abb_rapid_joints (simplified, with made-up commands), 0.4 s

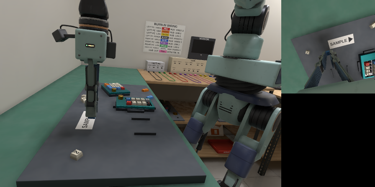R joints -17 59 -32 75 35 55 2, 641 -10 89, 2 1 -100, -40 -92 -1, 14. Torso joints 408. Camera 748 374 253, -52 -80 -29, -85 52 10
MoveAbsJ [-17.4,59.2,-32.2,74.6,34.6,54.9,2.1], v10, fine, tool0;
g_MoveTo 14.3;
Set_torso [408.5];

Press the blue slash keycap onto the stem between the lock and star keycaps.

MoveAbsJ [-14.7,48.9,-32.1,97.0,35.3,44.4,-10.7], v300, fine, tool0;
g_MoveTo 0.0;
